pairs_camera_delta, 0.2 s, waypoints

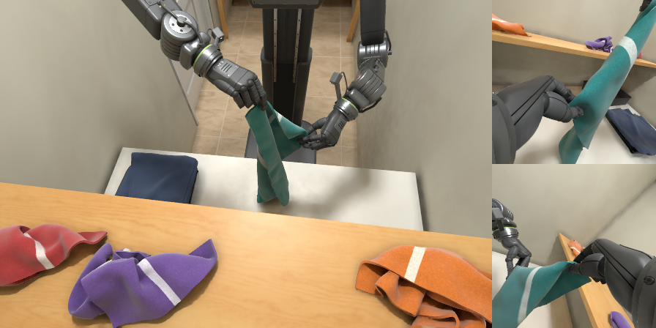R 22 -122 585, 45 63 63, 68 22 -70, 0, tips 13 45 103, 13 55 105, 5 38 53, -8 36 47, -18 35 43. L 148 -65 737, -77 28 58, 10 -84 54, 0, tips 13 -32 104, 19 -44 106, 4 -43 106, -10 -38 102, -23 -39 92. Base. Camera 977, -9 -46 -88

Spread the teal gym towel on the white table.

R: position x=-14 y=-2 z=+4 rotation rx=+0.1 ry=+4.9 rz=+7.1 thumb thumb_x=+7 thumb_y=+36 thumb_z=-27 index index_x=+8 index_y=-39 index_z=-23 middle middle_x=+0 middle_y=+0 middle_z=+0 ring ring_x=+0 ring_y=-1 ring_z=+0 little little_x=+0 little_y=+0 little_z=+0 | L: position x=+16 y=-7 z=-24 rotation rx=-4.8 ry=+4.7 rz=-5.1 thumb thumb_x=+6 thumb_y=-40 thumb_z=-27 index index_x=-4 index_y=+26 index_z=-14 middle middle_x=+0 middle_y=+14 middle_z=-8 ring ring_x=+0 ring_y=+0 ring_z=+0 little little_x=+0 little_y=-1 little_z=+0 | base forward=+0 left=+0 turn_left=+0.0
